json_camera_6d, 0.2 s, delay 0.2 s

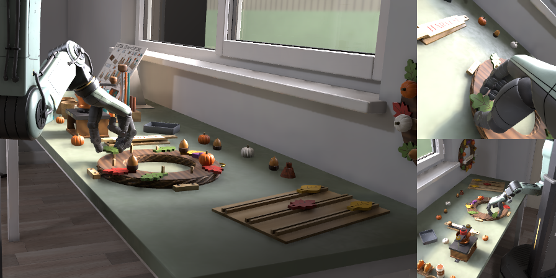R -263 17 1489, -5 98 20, 86 -6 51, 35, tips 20 28 148, 30 82 150, 8 83 150, -14 51 67. Base. Camera 380, 5 -98 -20
{"arm": {"position": [-0.263, 0.017, 1.489], "rotation": [-0.515, -0.199, 0.833, 0.855, -0.059, 0.515], "gripper": 0.035, "thumb": [0.020, 0.028, 0.148], "index": [0.030, 0.082, 0.150], "middle": [0.008, 0.083, 0.150], "ring": [-0.014, 0.051, 0.067]}, "base": [0.000, 0.000, 0.000]}

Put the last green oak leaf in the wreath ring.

{"arm": {"position": [-0.263, 0.022, 1.490], "rotation": [-0.515, -0.200, 0.833, 0.855, -0.059, 0.515], "gripper": 0.021, "thumb": [0.021, 0.029, 0.148], "index": [0.030, 0.081, 0.150], "middle": [0.008, 0.082, 0.150], "ring": [-0.014, 0.051, 0.067]}, "base": [0.000, 0.000, 0.000]}
